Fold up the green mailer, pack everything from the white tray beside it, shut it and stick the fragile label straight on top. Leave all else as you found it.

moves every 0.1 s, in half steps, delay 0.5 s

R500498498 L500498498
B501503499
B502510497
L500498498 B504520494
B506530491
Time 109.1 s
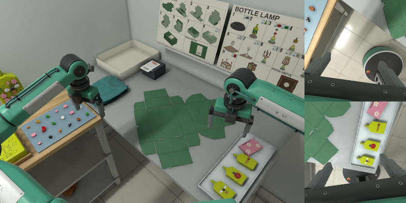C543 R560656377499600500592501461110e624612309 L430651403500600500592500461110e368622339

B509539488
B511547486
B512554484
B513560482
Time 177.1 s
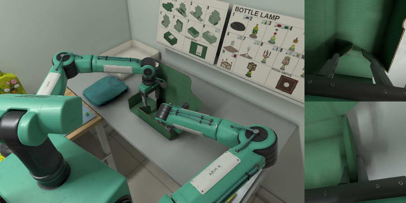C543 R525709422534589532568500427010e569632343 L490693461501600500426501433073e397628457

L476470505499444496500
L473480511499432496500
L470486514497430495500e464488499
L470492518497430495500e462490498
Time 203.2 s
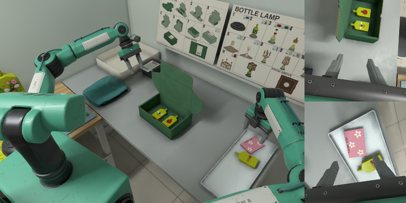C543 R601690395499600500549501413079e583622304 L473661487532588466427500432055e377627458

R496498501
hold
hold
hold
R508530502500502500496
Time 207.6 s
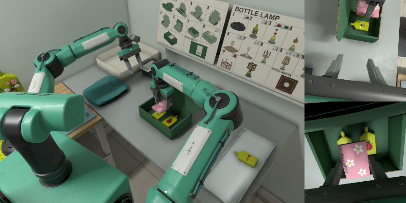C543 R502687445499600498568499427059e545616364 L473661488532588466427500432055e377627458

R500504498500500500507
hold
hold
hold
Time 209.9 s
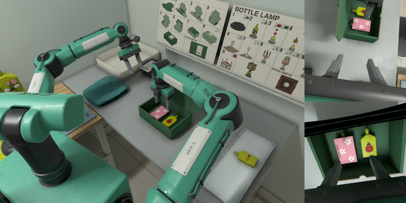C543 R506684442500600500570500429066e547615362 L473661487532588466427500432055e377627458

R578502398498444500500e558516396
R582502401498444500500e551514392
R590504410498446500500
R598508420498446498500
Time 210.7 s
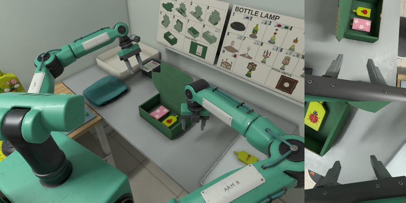C543 R538683401499600500600501497069e577616320 L473661487532588466427500432055e377627458

R614512452500446498500
R612510452500448498500e505520448
R592508460500456498500
R565504473500468498500
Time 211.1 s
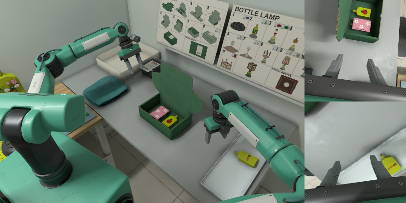C543 R561686388499600500593501536069e584623300 L473661487532588466427500432055e377627458

R533502487500482498500
R511500496
hold
hold
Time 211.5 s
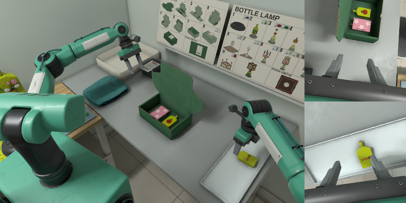C543 R584689378498600500573501568069e586629286 L473661487532588466427500432055e377627458

hold
hold
R496498499
R496498501
hold
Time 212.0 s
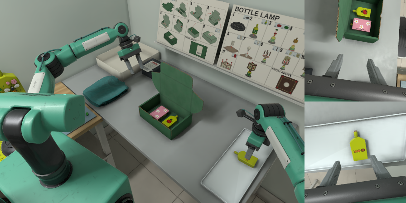C543 R591690376499600500565501576069e586630282 L473661487532588466427500432055e377627458

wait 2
R501528506500498500500
R505558513500496500500
R505576513500494500500e504522529
R504574511500496498500e503520525
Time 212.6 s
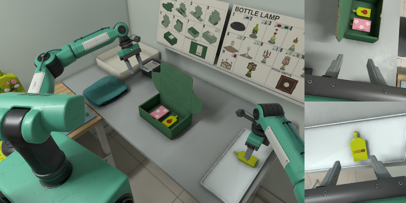C543 R590690376499600500565501576069e586630283 L473661487532588466427500432055e377627458

R501560504500498498500e502518519
R500542500
R498522498
R498510498500500500465
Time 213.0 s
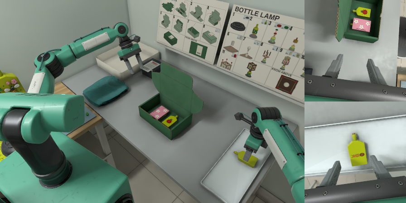C543 R591698378499600500564501577069e586632285 L473661487532588466427500432055e377627458

hold
R498500500
hold
hold
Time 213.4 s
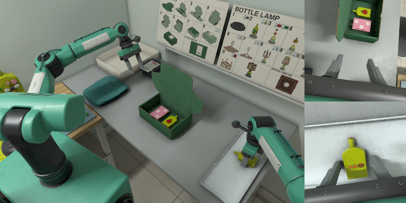C543 R592709379500600500563501578069e587636287 L473661487532588466427500432055e377627458

hold
R489452502
R476406505500504500500
R445400517502528500500e495460515
R415428525500552500500e494460531
R395452535500564502500e493464545
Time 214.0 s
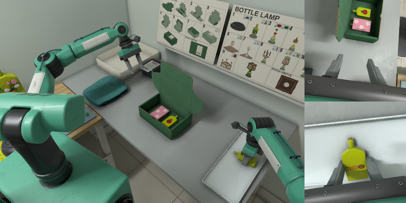C543 R592710379499600500563501578047e587636288 L473661487532588466427500432055e377627458

R388466538500566502500
R384472537500566502500
R384474535500568502500
R386474540500568502500e480466576
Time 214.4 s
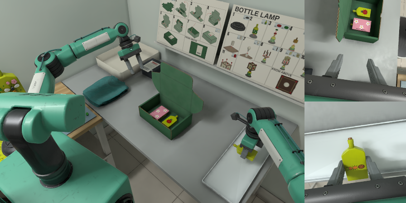C543 R586696380499600500569500573047e586631288 L473661487532588466427500432055e377627458

R389476544500568502500e475462583
R394480558500568502500e466464595
R403486572502566502500
R415492586502566502500
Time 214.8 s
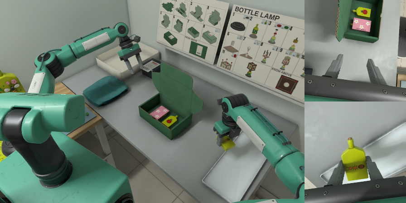C543 R564688389500600500594500534047e584625298 L473661487532588466427500432055e377627458

R423496594502568502500e445484609
R427498597502568500500e436488609
R429500598502562500500e431492604
R436520593502540500500e432512600
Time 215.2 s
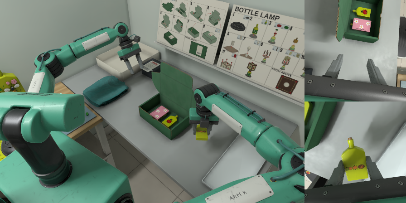C543 R541684399500600499599500485047e579617315 L473661487532588466427500432055e377627458

R446544583e441530586
R470580555e465550562
R492600527502500500500e486556538
R505584507
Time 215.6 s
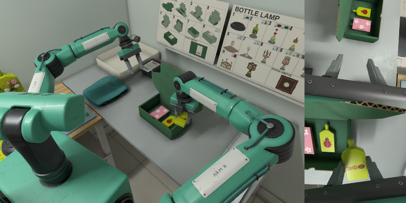C543 R524683418500600499580500440047e568613337 L473661488532588466427500432055e377627458

R504550499
R503522496
R501508496500500500510
R500500498500500500507
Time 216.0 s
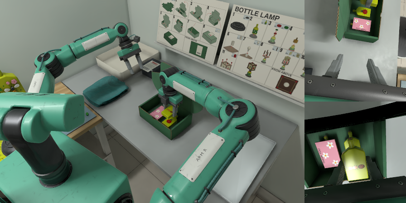C543 R513692435500600499568500427047e556617355 L473661488532588465427500432055e377627458

hold
hold
hold
hold
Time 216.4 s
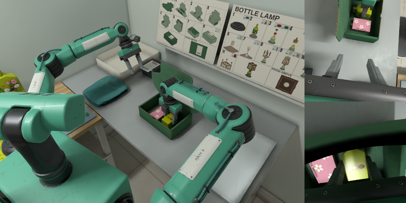C543 R513705436499600500568500427047e556624357 L473661488532588466427500432055e376627458

hold
R503498496
R503498495
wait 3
R500452498
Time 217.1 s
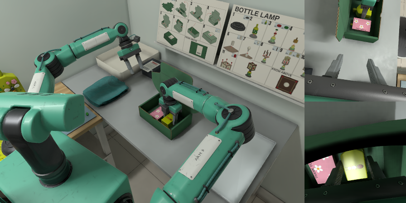C543 R513705436499600500568500427054e556624357 L473661488532588466427500432055e376627458

R503406495500496500500
R513386484502480500500e508448471
R527398469504462499470
R547418449504446499500
R563438431504436499500 L505496497
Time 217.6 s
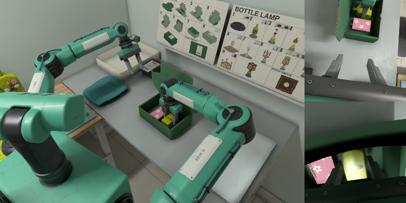C543 R513705436499600500568500427054e556624357 L473661488532588466427500432055e376627458

R571452423504432499500e559496412 L520488494495500495500
R571454423504432499500e554498409 L537480491488500489500
R571452423504432499500e549506410 L544478493485500485500
R574454430504432499500e543510413 L546478493485500485500
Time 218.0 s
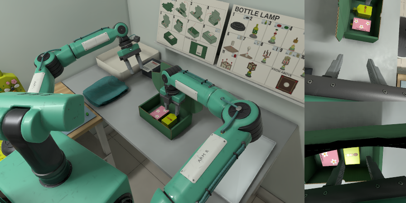C543 R516685433500600501578501437039e559615351 L473661488532588466427500432055e376627458

R582454460504432499500e529512439 L547476491485500485500
R590456498504434499500e513512476 L547474491485500485500
R590464537502434498500 L544476493485500485500
R579470563502434498500 L542480492484500487500
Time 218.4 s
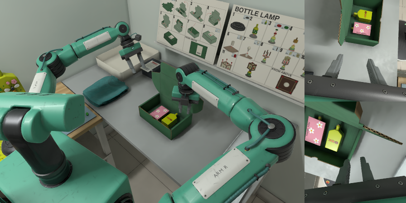C543 R530674419499600505598502480024e571613332 L477659487536585462427500432055e379628458

R550474584504440499500 L536482495488500489500
R520480590505452497500e462502586 L526484495492500490500
R488488575503474496500 L511490494
R469494553 L501494496
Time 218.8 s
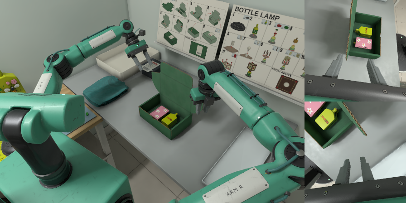C543 R547664410495600507596502529024e577615318 L487654486544576453427500432055e387630458

R474498525502498498500
hold
hold
hold
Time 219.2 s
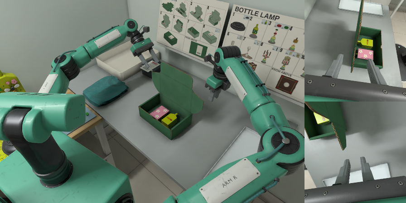C543 R559659426492599507575502566024e573617330 L495651485550568446427500432055e394632458

R498498500
L511516484500500500494
L533544458
L552566437e510532502
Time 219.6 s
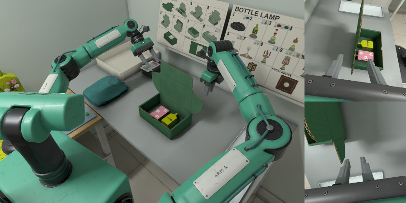C543 R555658433492599507572500569024e569616337 L495651485551567446427500432055e394632458

L557572432e514532501
L542556445500500500460e516526501
L518528471498498500460
R498522498500502500500 L502504492500498500472
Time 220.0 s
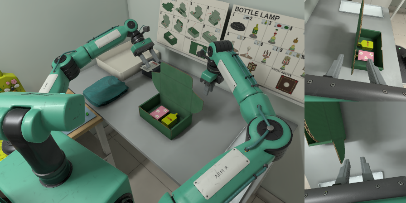C543 R555658433492599508572500569024e569616337 L496652484551567446427500432049e394632458

R496564497
R497590495
R497586493e511540498
R491556486500500500516e507522495
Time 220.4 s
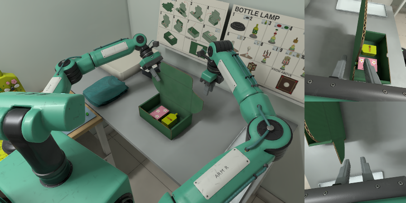C543 R555658433492599508572500569024e569616337 L506666471551567446427500432028e395638459

R478524477e506506489
R464502476504500503531e509504486
R454498486509500508500e508508489
R447502501522500521504 L500498500500498500500
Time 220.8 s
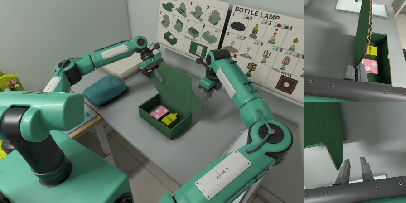C543 R554670433492599507573500569024e571622337 L507667471551567446428500431002e395639459

R441504516539498539500
R444502523549500549494
R451502529549500547500
R461500531544500542490e520572463
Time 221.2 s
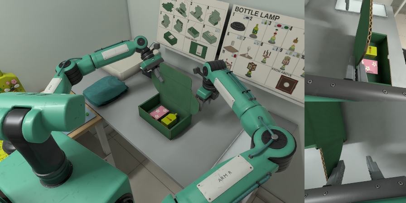C543 R550677430492599508573500568056e573624334 L507667470550567445426500432002e395639459

R473500531536500534500 L501498496
R486498530527500526483
R493500523521500519500
R497500514514502513472
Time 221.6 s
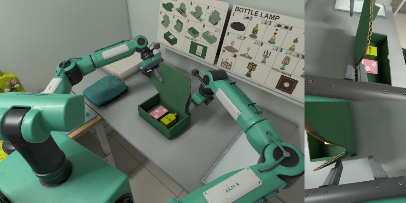C543 R539678432470590531573501569054e579634325 L506667471550567445426500432002e396639459

hold
R494500499
hold
L499498496500500500522
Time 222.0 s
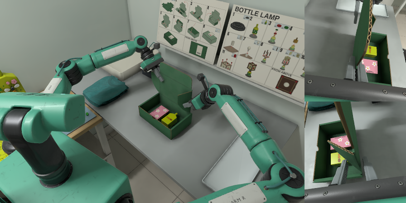C543 R533679439450569552572501569028e582646320 L507667471551567446428500431002e395639459

hold
L498498498
hold
L490488508
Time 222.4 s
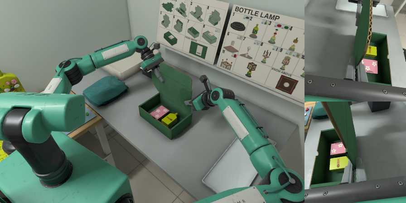C543 R533679440446563556572501569005e582650319 L507667471551567446427500432002e395639459

L477470522
L464454533e498478500
L462450537e495472497
L464452537505500505500
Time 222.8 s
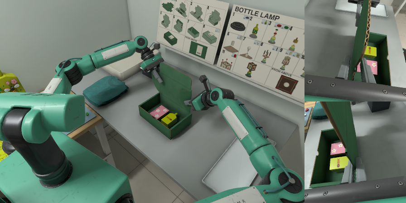C543 R533679441446563556573501569005e582650319 L507666470551567446427501432024e395639459

L465456540515500515500
L478470547527500526500
L501488555539500537500
L517514548548500545500
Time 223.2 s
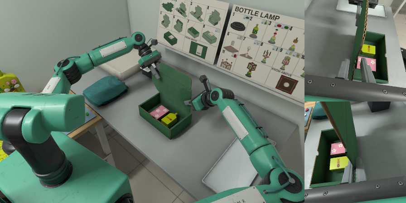C543 R533679441446563556573501569005e582650319 L503661475551567446427500432024e394637459

L520542531549498547500e586456471
L515554517546498542500
L508548510536500532500
L501556504524500521500
